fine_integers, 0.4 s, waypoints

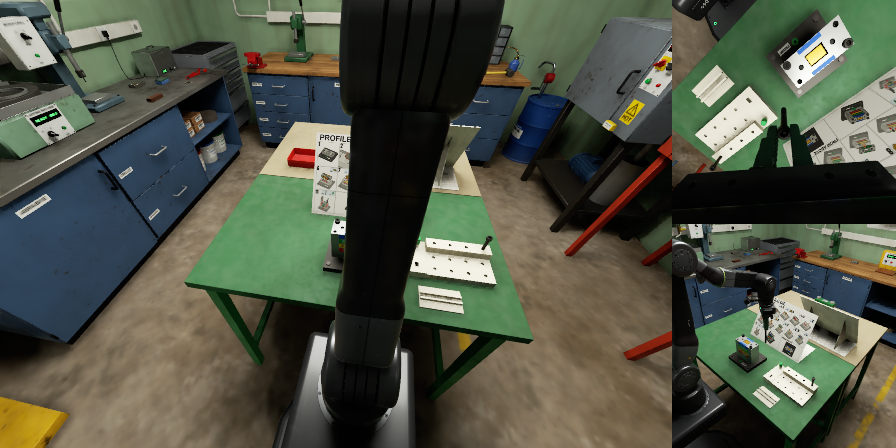R 485 -50 1126, 0 -1 -100, 55 83 -1, 15. Base. Camera -89 15 1538, 70 13 -70, 18 -98 0
48520,-5016,112557,9071,30018,-187,1498,0,0,0

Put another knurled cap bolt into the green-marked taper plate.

46811,248,112349,1092,31361,-10,0,4,33,1
